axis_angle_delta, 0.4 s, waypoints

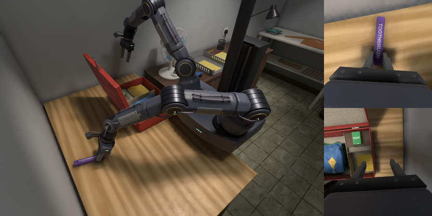R 203 -657 250, 31 0 -95, 1 -100 0, 71. L 631 -180 28, 45 -13 -88, -29 -96 0, 26. Base. Camera 694 411 802, -46 -59 -66, -80 60 2

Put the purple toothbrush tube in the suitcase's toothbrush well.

right position: 0.1 0.1 0.0; rotation: -0.27 -0.17 -0.95 0.9
left position: 0.0 0.0 0.0; rotation: -0.28 0.28 -0.92 0.4; gripper: 2.2
base: 0.0 0.0 0.0
